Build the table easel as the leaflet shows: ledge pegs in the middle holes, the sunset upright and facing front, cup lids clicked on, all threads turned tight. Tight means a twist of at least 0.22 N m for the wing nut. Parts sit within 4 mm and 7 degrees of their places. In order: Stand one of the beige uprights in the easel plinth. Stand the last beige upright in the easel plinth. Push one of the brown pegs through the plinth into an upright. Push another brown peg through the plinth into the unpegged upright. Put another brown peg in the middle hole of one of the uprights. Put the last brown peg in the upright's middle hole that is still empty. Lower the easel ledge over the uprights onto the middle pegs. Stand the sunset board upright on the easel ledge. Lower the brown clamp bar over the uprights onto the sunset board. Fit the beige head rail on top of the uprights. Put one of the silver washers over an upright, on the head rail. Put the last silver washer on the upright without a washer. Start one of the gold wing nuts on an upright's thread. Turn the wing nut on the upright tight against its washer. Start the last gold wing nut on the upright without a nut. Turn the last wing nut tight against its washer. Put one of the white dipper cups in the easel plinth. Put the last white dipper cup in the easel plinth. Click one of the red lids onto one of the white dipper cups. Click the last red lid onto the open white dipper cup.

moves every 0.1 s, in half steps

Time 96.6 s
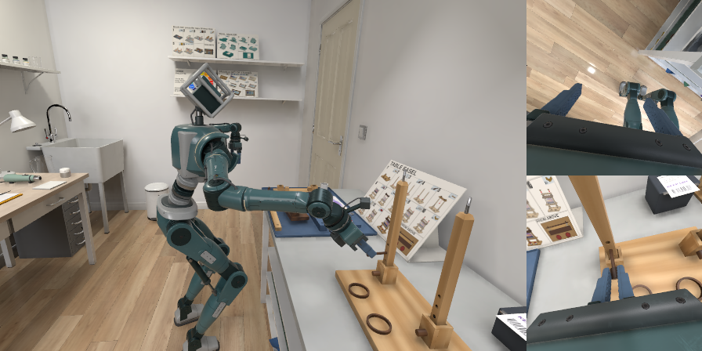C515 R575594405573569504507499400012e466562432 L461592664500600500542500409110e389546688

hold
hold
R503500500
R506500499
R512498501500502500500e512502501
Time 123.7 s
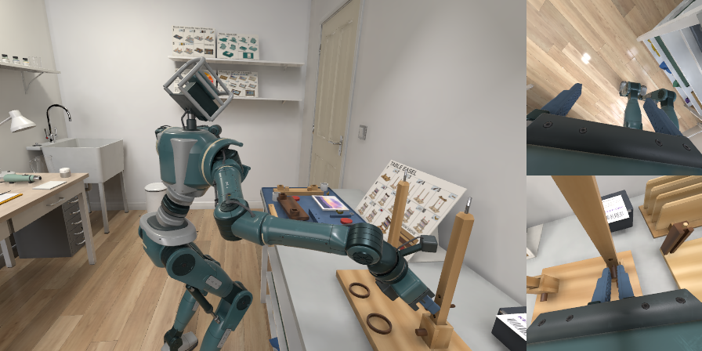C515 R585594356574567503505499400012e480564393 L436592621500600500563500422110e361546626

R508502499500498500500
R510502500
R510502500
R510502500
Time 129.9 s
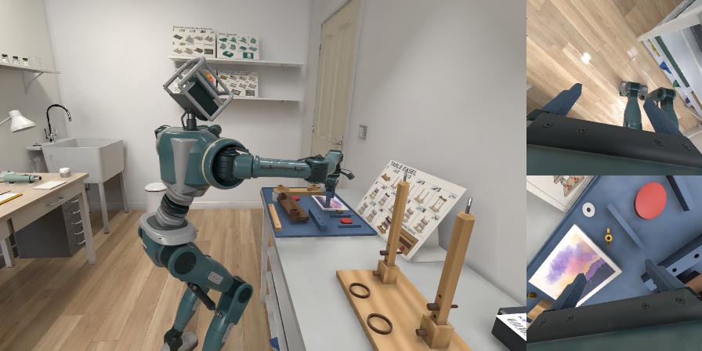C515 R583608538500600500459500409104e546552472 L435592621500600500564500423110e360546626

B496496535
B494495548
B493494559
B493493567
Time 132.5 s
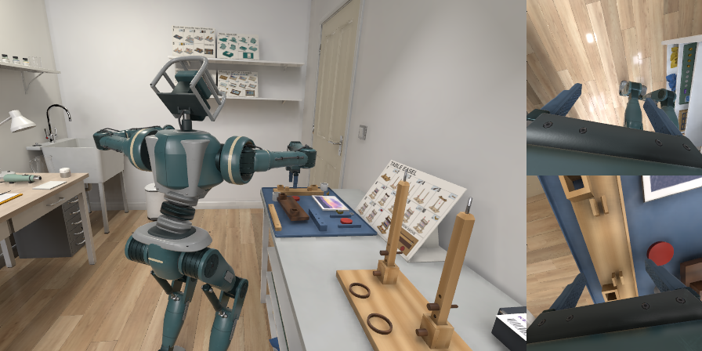C515 R547609601501600500509500400104e548553526 L377592601500600500593500464110e310546568

R499536504
R499540504498500499500
R498540503
R499532502
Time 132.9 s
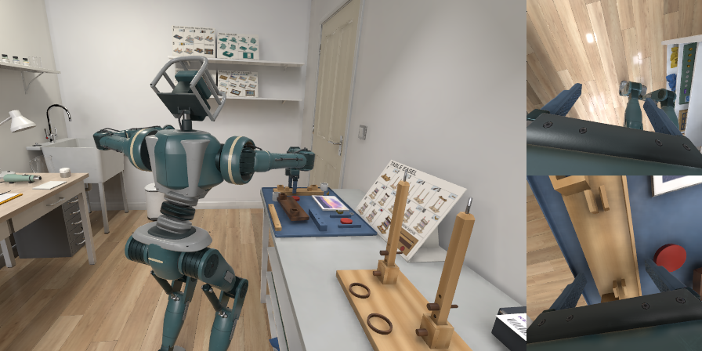C515 R546618602501600499509499400104e546556527 L377592601500600500593500464110e310546568

R500522500
R500512500
R500506500
hold
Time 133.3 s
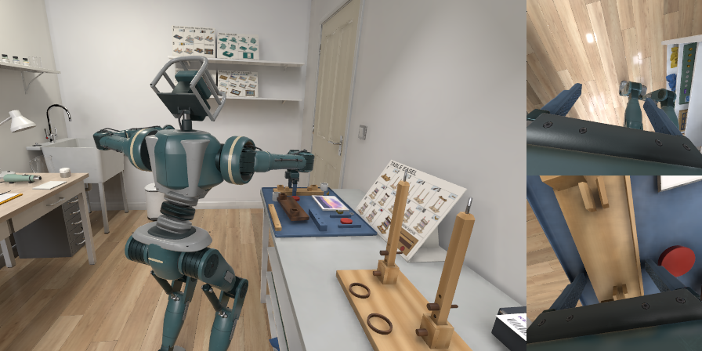C515 R547621602501600499509499400104e546558527 L377592601500600500593500464110e310546568

hold
R500500500500500500460
R500500500500500500460
R500500500500500500460
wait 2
R500500500500500500460
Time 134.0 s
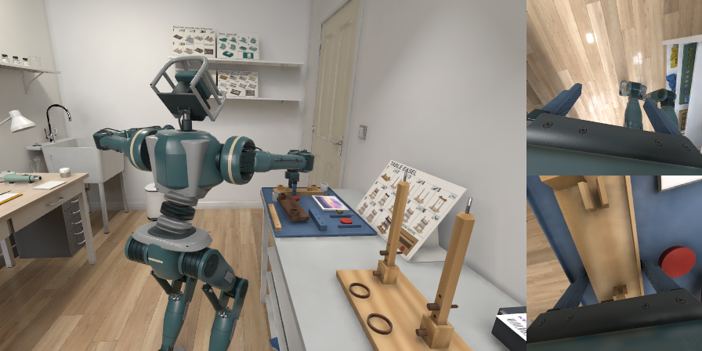C515 R547621602501600499509499400091e546558527 L377592601500600500593500464110e310546568

R500500500500500500460
R500500500500500500460
R500500500500500500490
R500500500500500500490
R500500500500500500490
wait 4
R500496500
R500490500
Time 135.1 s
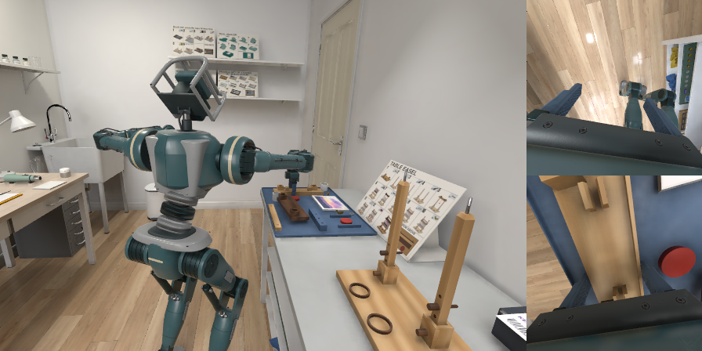C515 R547621601501600499509499400082e546558527 L377592601500600500593500464110e310546568

R500474500
R500460500
R499444494500504500500
R500434487500508500500
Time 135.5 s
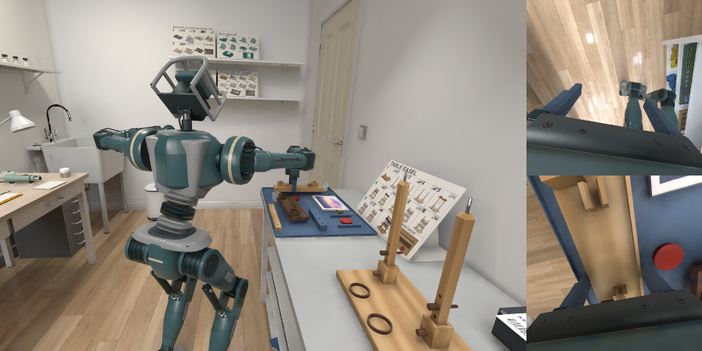C515 R547615601501600499508499400082e547554526 L377592601500600500593500464110e310546568

R499420479500512500500
R499410469500518500500
R500404462500522500500
R501402457500522500500
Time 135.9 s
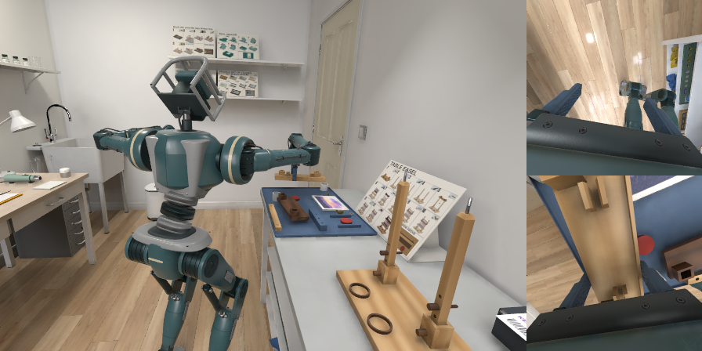C515 R546595595501600500494500400082e551547520 L377592601500600500593500464110e310546568

R502402456498524499500
R503400457500524500500
R503400457499524502500e507458472
R503400457499524502500e504446470
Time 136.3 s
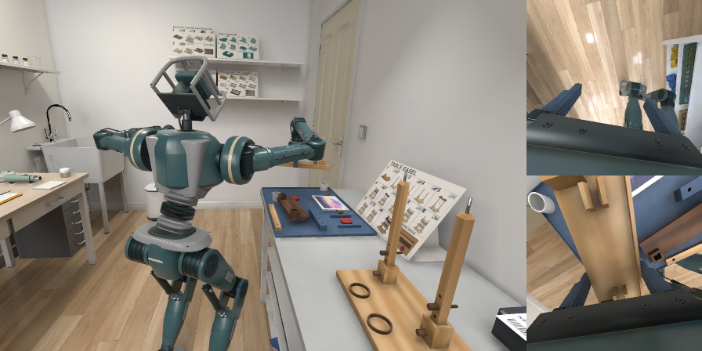C515 R547576586500600500479500402082e553539513 L377592601500600500593500464110e310546568

R505400458498524499500e498432470
R503400457498524499500e493426467
R505402455498524499500e489428466
R506402457500524500500e486430466
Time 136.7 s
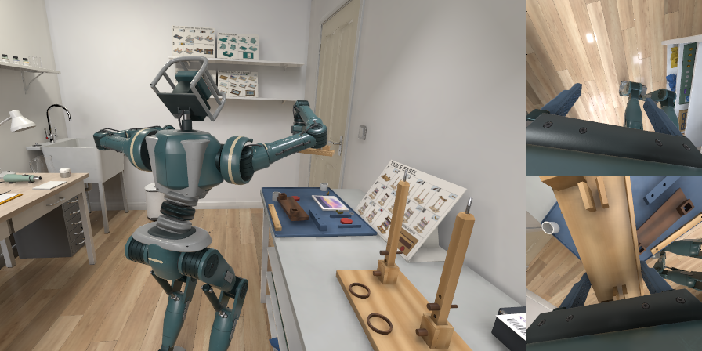C515 R548553576500600499459500409082e552524506 L377592601500600500593500464110e310546568

R505402458500524500500e481430470
R504402460500524500500e475432473
R503410461498522499500e473440476
R503424467498518499500e469442478
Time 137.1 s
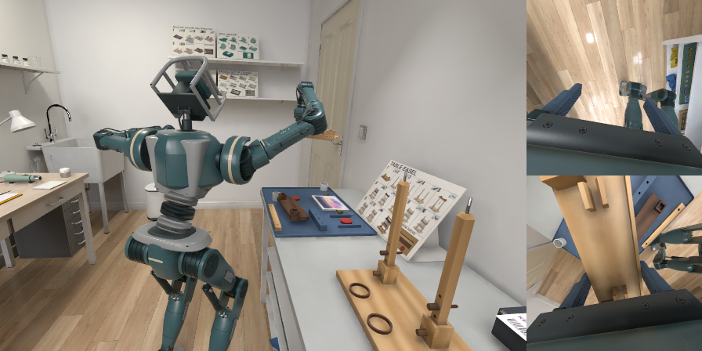C515 R549532567500600499443499418082e548510500 L377592601500600500593500464110e310546568

R503448477500512500500e474454482
R501470488500508500500e483472489
R501488496
hold
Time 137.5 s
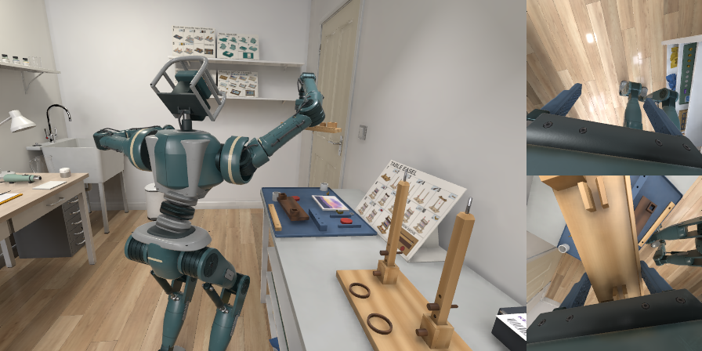C515 R550525564499600499437499422082e544503497 L377592601500600500593500464110e310546568

R500498500
hold
B500500499
B495497489
B487492473
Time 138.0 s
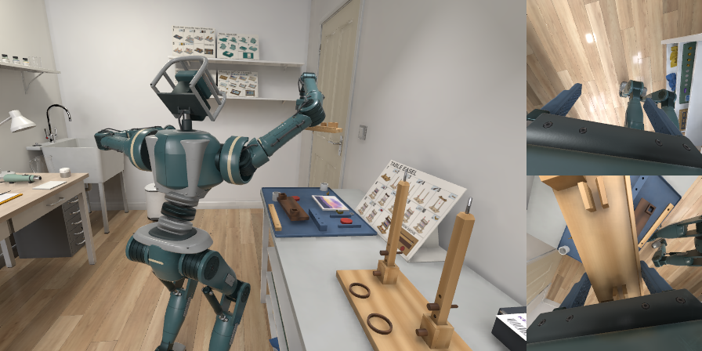C515 R551525560500600499436499423082e544503495 L380592601501600500592499462110e311546568

B478487456
R503498492501500498500 B472484445
B470483440
B473484444
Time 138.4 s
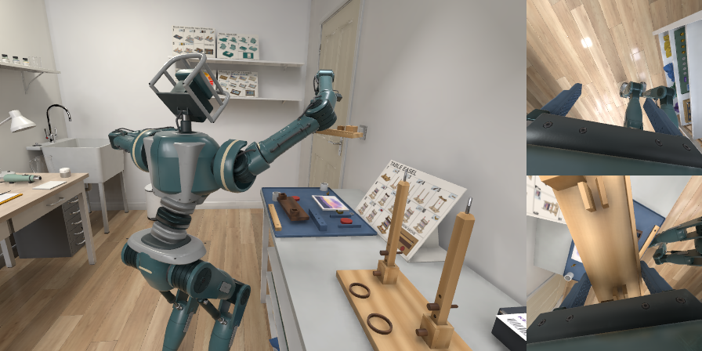C515 R562525523500600500424500435082e544504464 L400592592500600500585500447110e325546572

B479487455
R498498503 B487491472
B494496487
B495495486
